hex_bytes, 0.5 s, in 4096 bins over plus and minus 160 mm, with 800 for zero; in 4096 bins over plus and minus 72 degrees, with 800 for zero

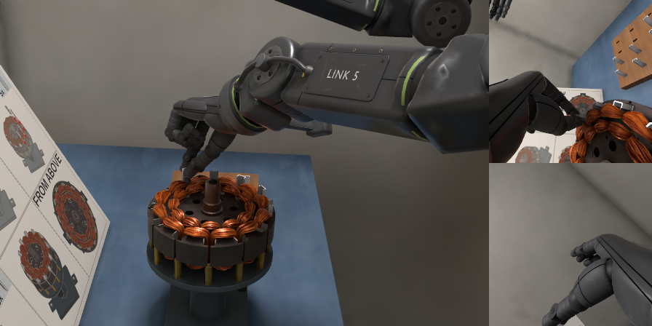R -156 183 996, -63 -12 -77, -77 -5 64, 81, tips 13 -10 103, 18 89 104, 3 90 105, -11 90 102, -24 88 86. L -45 395 742, -41 91 -4, 47 17 -87, 0, tips 12 -34 104, 14 -45 106, 5 -37 56, -8 -34 50, -18 -34 45. Base. Camera 572, 3 46 89, 100 -6 0

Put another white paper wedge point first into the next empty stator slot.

80080080080080080000080080080080080080080080080080080080080080080080E80B82D800800800FFF7F986781B7F379A81B800800800800800800800800800800800800
